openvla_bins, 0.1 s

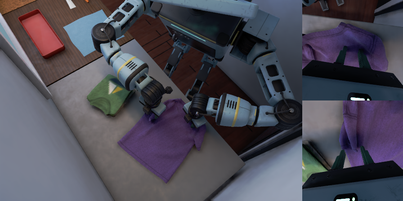R 4 55 1052, -1 42 91, 75 60 -27, 46. L 189 103 1098, -2 42 91, 50 79 -35, 34. Base. Camera 1827, 2 -43 -90

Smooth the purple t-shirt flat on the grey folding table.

127 130 130 128 127 128 108 128 128 128 128 128 128 79 128 128 128
